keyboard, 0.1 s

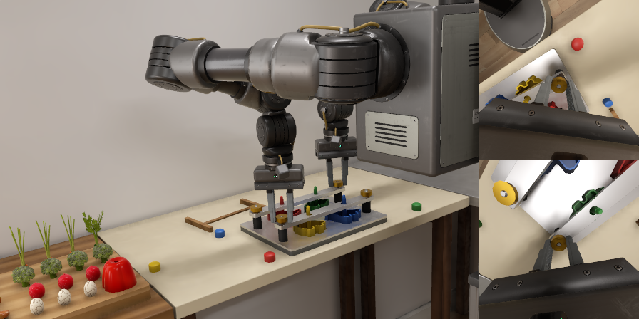R 240 428 1382, 0 100 0, -100 0 -4, 27. L 65 429 1140, 0 100 0, -98 0 19, 29. Base. Camera 1347, -2 24 97, 100 8 0

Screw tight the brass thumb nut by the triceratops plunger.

R> f1 e11 x8 L> e11 x10
